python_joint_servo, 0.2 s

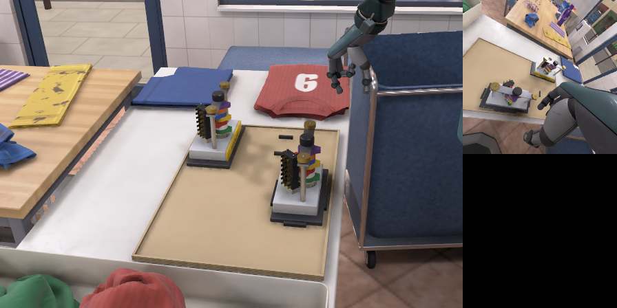R joints 70 2 139 17 0, 197 -330 282, -8 24 -97, 33 -91 -26, 32, tips 15 15 124, 16 79 125, 7 44 74. Torso joints 764. Base. Camera 932 547 805, -38 -77 -52, -88 48 -5
arm.servo_j([1.220, 0.034, 2.432, 0.290, 0.007])
arm.gripper.move(0.032)
arm.move_thumb(0.015, 0.015, 0.124)
arm.move_index(0.016, 0.079, 0.125)
arm.move_middle(0.007, 0.044, 0.074)
torso.move(0.764)
base.move(0.000, 0.000, 0.000)

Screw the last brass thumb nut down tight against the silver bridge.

arm.servo_j([1.232, 0.034, 2.424, 0.305, 0.000])
